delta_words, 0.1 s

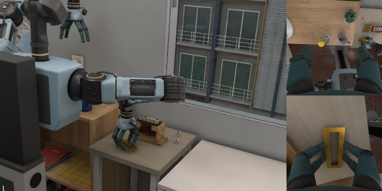R -50 736 1439, 0 100 0, -79 0 -61, 39, tips 18 -27 129, 19 28 130, -19 28 130, -19 -27 130. L -314 308 1674, 0 100 0, 88 0 -48, 112, tips 19 66 131, 19 -66 131, -19 -66 131, -19 66 131. Base. Camera 753, 1 33 94, 100 -4 0

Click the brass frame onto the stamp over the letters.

R right 2 up 35 away 1 ccw 2 close 15t500533485i500451470m500451470r500548470 L right 0 B500500500
